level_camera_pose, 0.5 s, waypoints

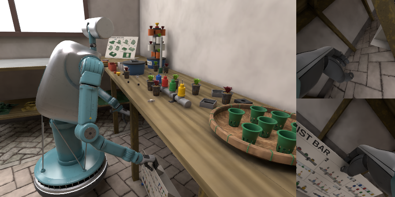R 35 791 883, 28 96 9, 91 -29 29, 0, tips 14 40 124, 23 51 125, 6 52 125. L -160 723 1365, 17 99 -3, -98 17 12, 33, tips 15 -23 124, 24 -71 126, 6 -71 126. Base. Camera 1078, 0 34 94, 100 -1 0
R509698471528596509591471529000t500500500i500500500m500500500 L460681591517599497402517512033t500500500i500500500m500500500 B500500500

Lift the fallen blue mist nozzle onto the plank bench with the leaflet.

R503697468528596509591470529000t505529486i496484492m499483488 L460681591517599497402517512034
